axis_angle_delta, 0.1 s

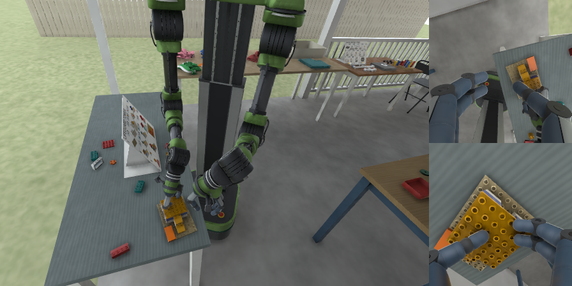R 464 -83 52, 1 -1 -100, -99 11 -1, 32, tips 0 -24 128, 12 25 131, -12 25 130. L 582 90 253, 1 0 -100, 18 -98 0, 37, tips 0 27 145, 12 -27 147, -12 -27 146. Base. Camera 968 157 879, -75 -12 -65, -22 97 8

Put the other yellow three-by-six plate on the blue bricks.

right position: 0.0 0.0 0.0; rotation: -0.39 0.85 0.36 0.1; gripper: 1.7; thumb: 0.0 0.7 -0.3; index: 0.0 -0.6 -0.3; middle: 0.0 -0.6 -0.2
left position: 0.0 0.0 0.0; gripper: 4.8; thumb: 0.0 0.8 0.0; index: 0.0 -0.7 0.0; middle: 0.0 -0.6 0.0
base: 0.0 0.0 0.0
